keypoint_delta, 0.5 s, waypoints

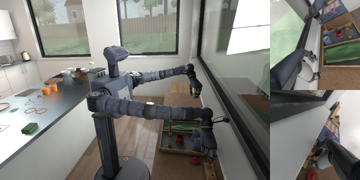R 356 674 675, 0 100 0, -15 0 -99, 23, tips 15 28 125, 24 66 126, 7 66 125, -10 40 66, -21 40 59. L 422 543 1162, 0 100 0, -25 0 97, 40, tips 15 -20 125, 24 -74 126, 6 -75 126, -10 -41 66, -21 -39 59. Base. Camera 768, -2 37 93, 100 7 0

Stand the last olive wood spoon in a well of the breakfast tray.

R500500500498500491501500509t500506499i500496499m500497499r500501497l500500497 L500500500499500504501500496t500500500i500500500m500500500r500500500l500500500 B500500500
